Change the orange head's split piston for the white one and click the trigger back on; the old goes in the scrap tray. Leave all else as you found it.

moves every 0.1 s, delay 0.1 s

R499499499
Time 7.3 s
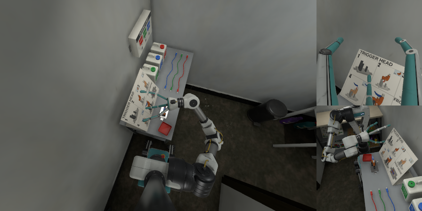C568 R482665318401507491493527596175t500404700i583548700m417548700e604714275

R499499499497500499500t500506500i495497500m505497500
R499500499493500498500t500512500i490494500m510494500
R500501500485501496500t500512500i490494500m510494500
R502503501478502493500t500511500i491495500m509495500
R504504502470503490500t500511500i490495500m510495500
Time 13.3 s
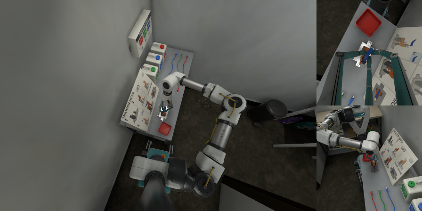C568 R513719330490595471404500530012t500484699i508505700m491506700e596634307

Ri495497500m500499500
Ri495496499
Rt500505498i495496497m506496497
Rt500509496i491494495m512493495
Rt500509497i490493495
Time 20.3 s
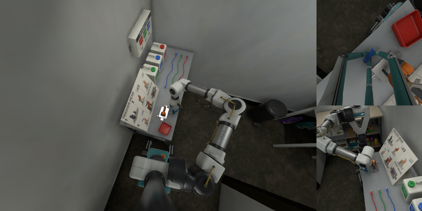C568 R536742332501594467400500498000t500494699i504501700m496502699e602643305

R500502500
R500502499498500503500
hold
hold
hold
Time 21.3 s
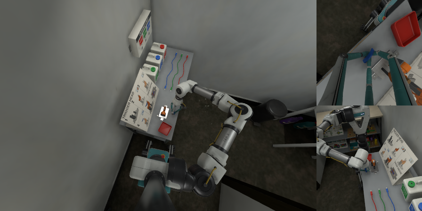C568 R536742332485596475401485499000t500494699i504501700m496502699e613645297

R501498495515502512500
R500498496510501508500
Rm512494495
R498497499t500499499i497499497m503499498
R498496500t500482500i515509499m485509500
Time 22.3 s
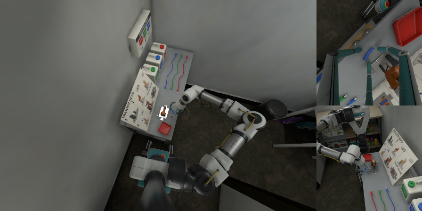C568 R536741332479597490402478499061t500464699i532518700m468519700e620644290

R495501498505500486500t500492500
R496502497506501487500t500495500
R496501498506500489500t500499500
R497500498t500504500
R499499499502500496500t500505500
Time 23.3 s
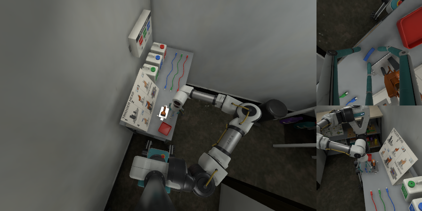C568 R536742332497600498400497499062t500463700i532519700m467519700e613638297

R499480499e503489495
R498464499t500506500i495497500m505497500e503482493
R496450499500499500500t500511500i490494500m510494500e505477490
R492442500500498500500t500512500i490494500m511494500e500472492
R487438500500497500500t500512500i489494500m511494500e497473494
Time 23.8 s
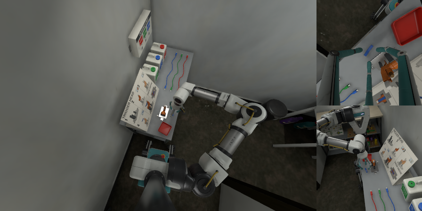C568 R535727332496600498400496498041t500473700i524514700m476514700e613630294

R479440500500494499500t500503499i497498499m503498499e489472501
R469444500501491498500t500507498i491495497m509495497
R459460500501488498500t500503500i497498500m503498500
R451481501501486498500t500503500i497498500m503498500
R456503500501488498500t500498501i502501502m498501502
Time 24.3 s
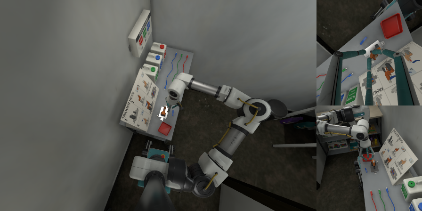C568 R522707332499600499401498484023t500482699i515509699m485509699e603619298

R471519500501492499500t500501500i499499500m502499500
R486521500t500506499i493496498m507496498
R495514499t500501500i498499500m502499500
R498506499500499500500t500498501i502502501m497502501
R499501499
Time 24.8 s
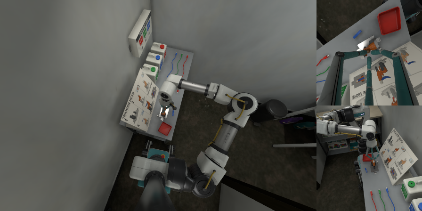C568 R515713332500600500403500477019t500483699i513508699m487508699e597621303

hold
hold
R500507499
R500515499
R499519499
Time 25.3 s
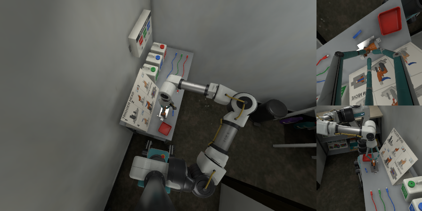C568 R516716332500600500403500477024t500482700i515509699m484509699e597623304

R499517499t500503500i498498500m502499500
R499511499t500505500i496497500m504498500
R499506499t500505500m504497500
Rt500505500i496498500m504497500
Rt500505500i496498500m504497500
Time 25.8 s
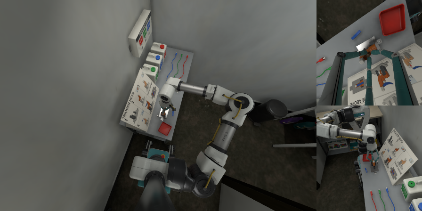C568 R516721332500600500403500477013t500487700i511506699m488507700e597625305

Rt500501500i496498500m501500500
Ri496498500
Ri496498500
Ri496498500
Ri500499500
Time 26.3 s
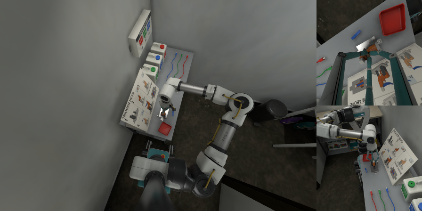C568 R516721332500600500403500477009t500488700i506504700m488507700e597625305

Rt500505498i496497498m506496498
Rt500506498
Ri495498498
R499494499
R499485499t500504499
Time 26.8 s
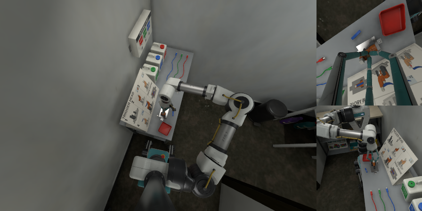C568 R516721332500600499403500477007t500489699i505503699m489507700e597625305

R499478494501498500500m506495498
R499478484501495500500
R500487470500490500500e509490491
R501501458500486499500
R501512449500483499500
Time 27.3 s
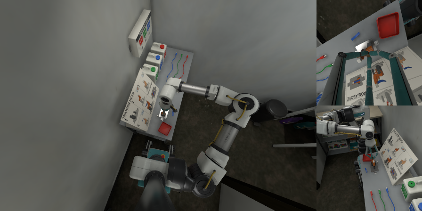C568 R516715325500600500405500468007t500489699i505503699m489507700e599621302

R501519444500481500500
R501521443499480500500
R501520444499480500500
R501520452499483500500
R500521465500488500500
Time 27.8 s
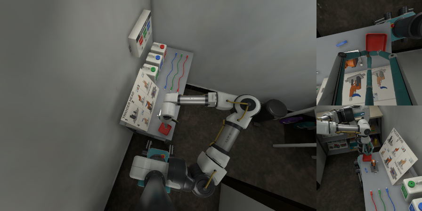C568 R517724302500600500418500443007t500489699i505503699m489507700e601624302

R500517479
R499510490500497500500
Re500502500
hold
hold
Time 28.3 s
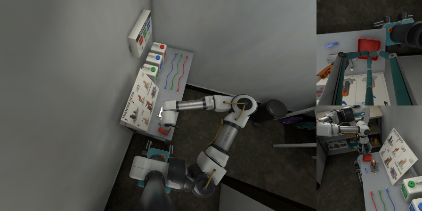C568 R517728296500600500421500438007t500489699i505503699m489507700e600625303

hold
R499507499
R499515500
R499521500
R499521500
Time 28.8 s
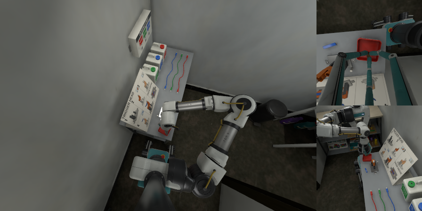C568 R517731296500600500421500438007t500489699i505503699m489507700e599628304

R499517499
R499513499
R499508499
R499505499t500503499m505496498
Rt500501500i499499500m502499500
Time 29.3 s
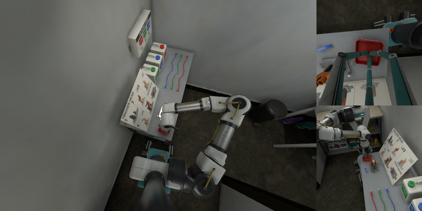C568 R517737296500600500421500438007t500489699i505503699m489507700e599631305

R499501499t500499500i501500500m499500500
Rt500499500i501501500m499501500
Rt500498500i502501500m498501500
Rt500497500i502502500m498501500
Rt500494500i506504500m495502500
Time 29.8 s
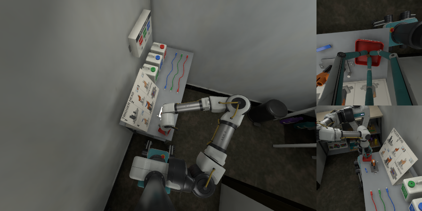C568 R517738296500600500421500438013t500486700i508504700m487508700e599632305

Rt500492500i511506500m493503500
Rt500495500m496502500
hold
Rm500500499
hold
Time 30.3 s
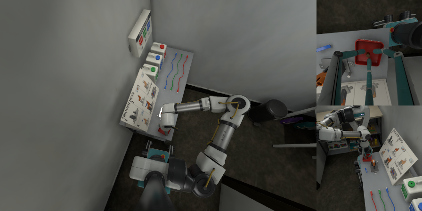C568 R517738296500600500421500438029t500479700i518510700m482511700e599632305

hold
hold
R499486500e502491495
R498472502500498500500e505482491
R493459509500493500500
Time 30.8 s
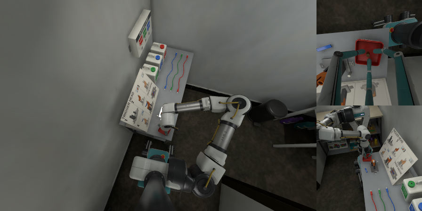C568 R517734296500600500422500438030t500479700i519510700m481511699e599629304

R489455517500488500500
R485463525500483500500
R483474530500480499500
R481486533500478499500
R480493534500477500500
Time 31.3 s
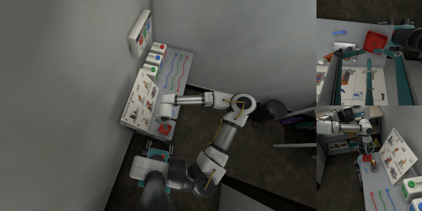C568 R512721307500600500439500421030t500479700i519510700m481511699e596624305

R481498534500477500500
R481502533500477500500
R481510532500477500500
R482519530501479500500
R487527523501484500500
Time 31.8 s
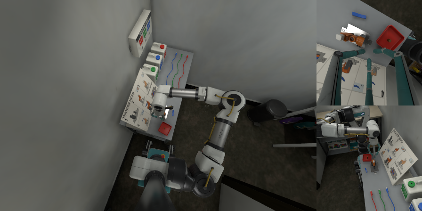C568 R504724321500600499468499405030t500479700i519510700m481511699e589629310

R492528514501490500500e490517508
R496521506
hold
hold
R499500499
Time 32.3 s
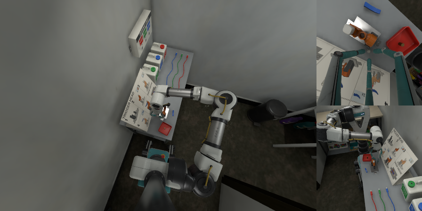C568 R502732325500600500476500403030t500479700i519510700m481511699e586634312

hold
hold
R500508498
R501516498
R501521498
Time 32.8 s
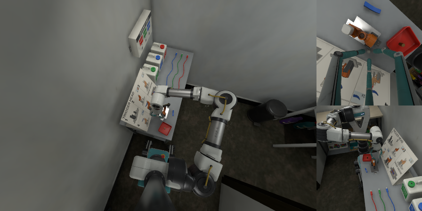C568 R503734325500600500476500403030t500479700i519510700m481511699e586635313

R500519499t500504500i497499500m502499500
R499513499t500506500i495498500m504498500
Rt500506500i495498500
Rt500506500i496497500m504498500
Rt500506500i496497500m504498500
